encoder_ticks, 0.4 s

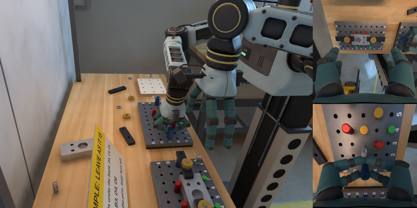R joints 75 1 -94 82 -105 92 84, 404 55 47, 0 -14 -99, -100 2 0, 0, tips 19 -6 109, 19 7 109, -19 16 109, -19 -16 109. L joints 134 71 -120 118 -73 94 -46, 402 301 251, 0 0 -100, 0 -100 0, 112, tips 19 66 131, 19 -66 131, -19 -66 131, -19 66 131. Torso joints 739. Base. Camera 605 666 516, -20 -84 -50, -98 18 9
2905,2055,980,2976,853,3093,2998,0,19,-6,109,19,7,109,-19,16,109,-19,-16,109,3568,2860,678,3389,1214,3118,1519,112,19,66,131,19,-66,131,-19,-66,131,-19,66,131,739,0,0,2048

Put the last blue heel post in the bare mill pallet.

2902,2057,976,2978,850,3089,2998,0,19,-5,108,19,5,107,-19,14,108,-19,-13,108,3568,2860,678,3389,1214,3118,1519,112,19,66,131,19,-66,131,-19,-66,131,-19,66,131,739,0,0,2048
